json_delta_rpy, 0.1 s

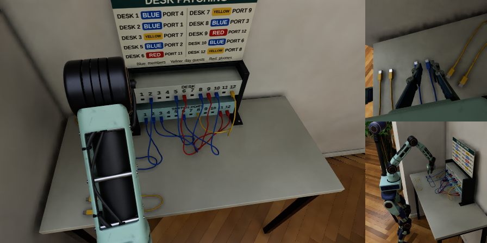R 468 265 71, -9 51 -86, 98 18 1, 27. Base. Camera 23 -75 820, 64 -1 -77, 1 -100 2

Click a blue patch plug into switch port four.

{"arm": {"position": {"x": 0.6, "y": 0.4, "z": -11.0}, "rotation": {"roll": 0.0, "pitch": 0.0, "yaw": -1.0}}}
